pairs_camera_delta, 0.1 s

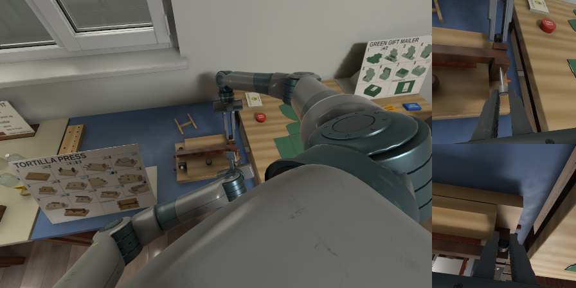R 69 -40 890, 11 94 31, 99 -14 9, 19. L 92 86 810, 15 -17 97, 93 -31 -20, 17. Base. Head -39 57. Camera 815, 0 -54 -84

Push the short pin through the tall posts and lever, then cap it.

R: position x=+0 y=+0 z=+0 grip=-18 | L: position x=-1 y=-5 z=+3 grip=-17 | base forward=+0 left=+0 turn_left=+0.0 | head pan=+0.1 tilt=+0.0
